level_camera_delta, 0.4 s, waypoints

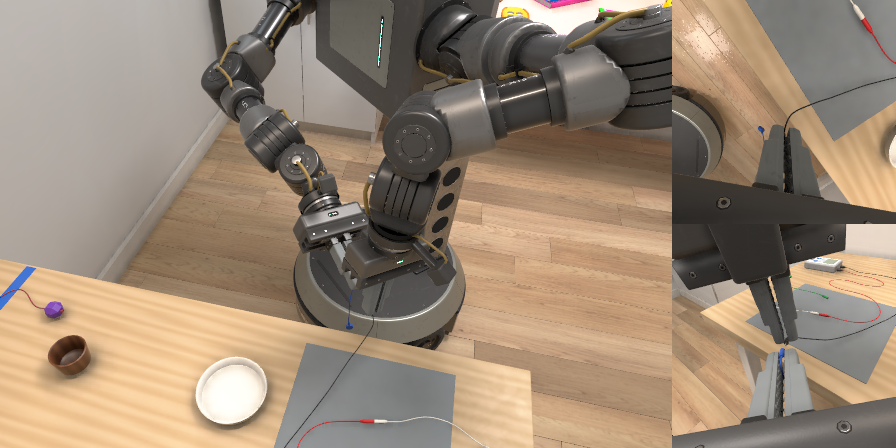R 43 608 480, 43 34 -84, -85 -16 -50, 4. L 65 608 434, -13 98 -12, -85 -17 -50, 4. Camera 682, 1 71 70, 100 -2 0

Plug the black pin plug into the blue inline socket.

R500500500500500500496 L501502505501500500496
